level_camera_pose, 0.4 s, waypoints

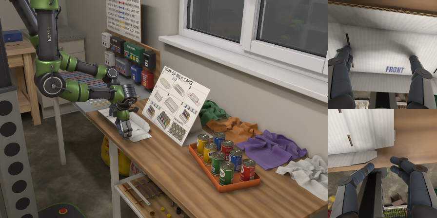R -183 796 1457, 3 100 -4, 56 -5 -83, 36, tips 0 -27 145, 12 26 147, -12 26 147. L -234 822 1689, 1 100 0, 57 0 -82, 126, tips 0 73 146, 12 -75 146, -12 -76 146. Base. Camera 1638, 1 41 91, 100 -1 0
R454699614503600496556495417036t500500500i500500500m500500500 L441706672501600500557500418126t500500500i500500500m500500500 B500500500

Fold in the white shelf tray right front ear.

R462699625503600496556495417036 L440710672499600501556502417117t500482505i500510503m500520505
